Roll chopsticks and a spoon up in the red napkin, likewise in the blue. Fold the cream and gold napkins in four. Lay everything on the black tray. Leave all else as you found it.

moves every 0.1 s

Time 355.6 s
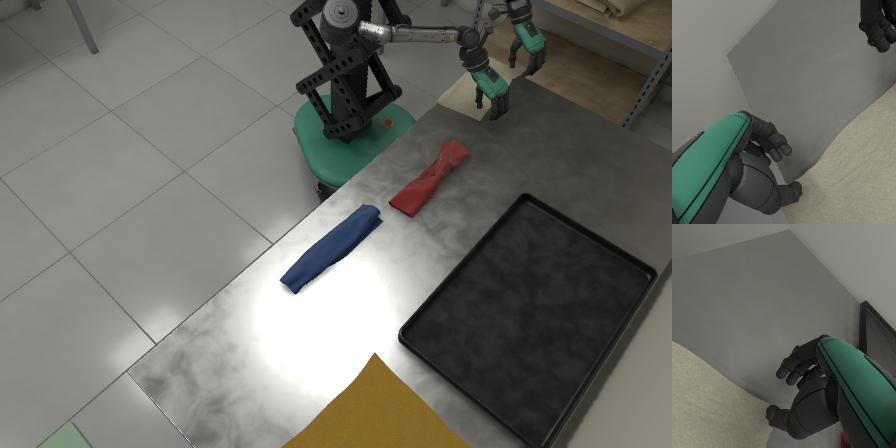C554 R608749526500600500580500440033t515523624i521571625m504571625r487572622l473574610e502689539 L639749569499600501437498578032t515477625i521430626m504429626r487429621l472427609e613706673

R493482496498500497500 L505484507494509496500
R491479494498500498500 L505480508494512496500e511491522
R489477492498500498500 L505479509494514496500
R487476492499500498500 L506480509494516496500
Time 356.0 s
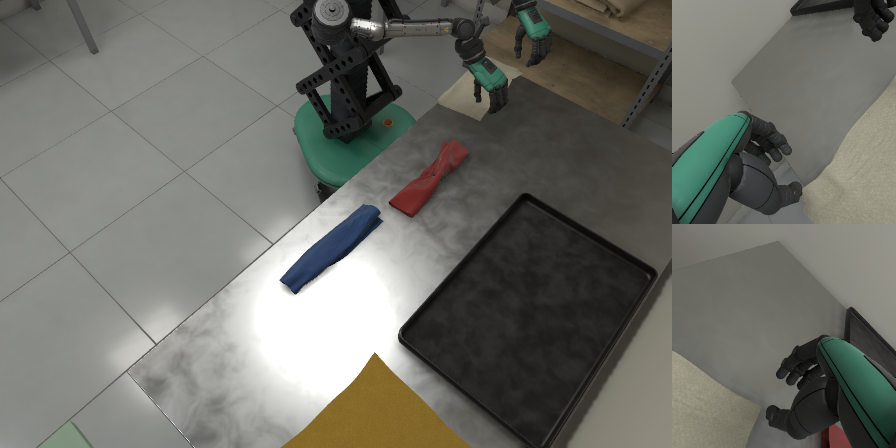C554 R604740524504600497580495440033t515523624i521571625m504571625r487572622l473574610e497686537 L642741572505600492452510587033t515478625i521429626m504429626r487429621l472426609e617703681

R486478492499500498500 L505485509493516497500
R486480491498500498500 L504490509493515498500
R485483492499500498500 L504495509493514498500
R484485492499500498500 L503498509493514498500
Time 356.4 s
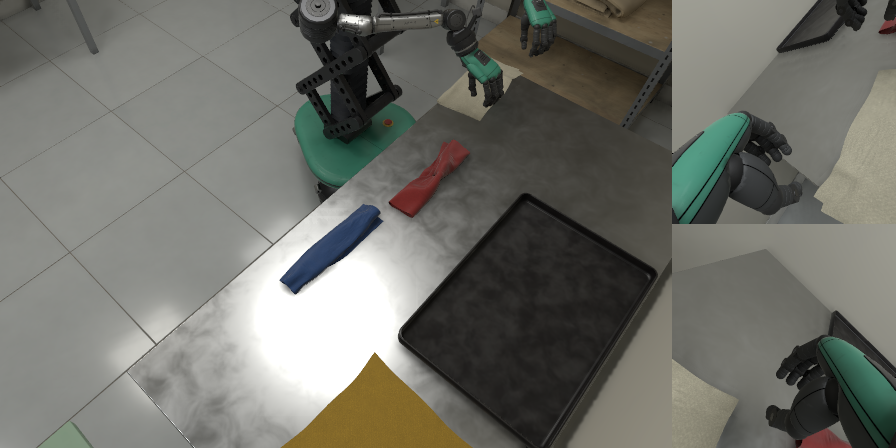C554 R598731520508600495580491441033t515523624i521571625m504571625r487572622l473574610e489683535 L644736575506598480474520594033t515478625i521429626m504429626r487429621l472426609e620700690

R481487493 L502500510494514499500
R479488494499500499500 L502501511493514499500
R476488494499500499500 L502501512493514500500
R474488495499500499500 L502502512493515500500
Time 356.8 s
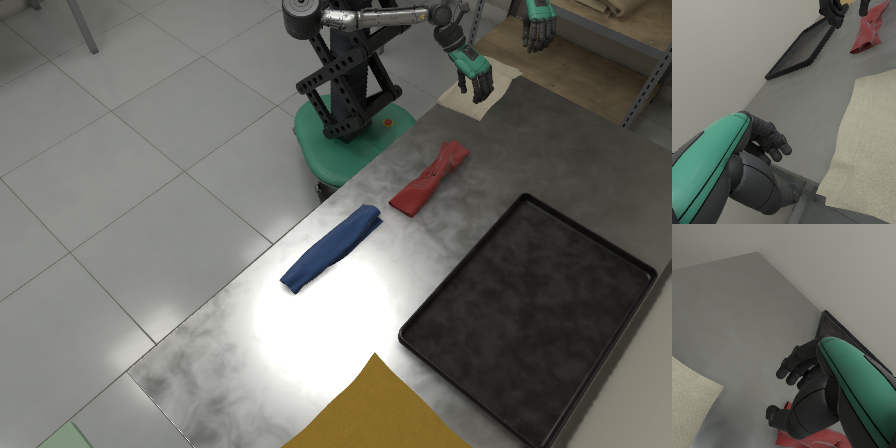C554 R589726517510599493580488441033t515523624i521571625m504571625r487572622l473574610e479679534 L645736580502595470494530595033t515478625i521429626m504429626r487429621l472426609e621696698

R472489495499500499500 L501502513492515500500
R470489495499500499500 L500503513492515501500
R468490496499500498500 L499503514492515502500
R466491497 L499504514492516502500
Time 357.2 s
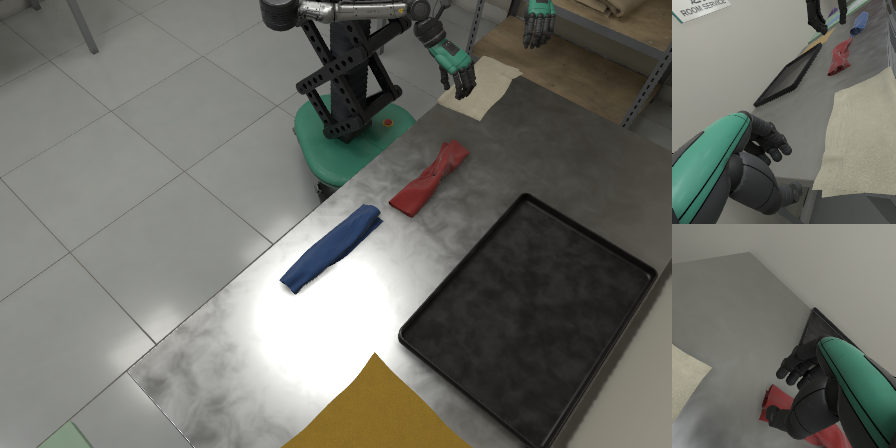C554 R576721515512599491579485441033t515523624i521571625m504571625r487572622l473574610e465673535 L645737585493591460514541590033t515478625i521429626m504429626r487429621l472426609e619697701

R464492497 L499505514492517502500
R463493496500500499500 L499506514492517502500
R462494496499500499500 L498507515492516502500
R463495497 L498508514492515502500
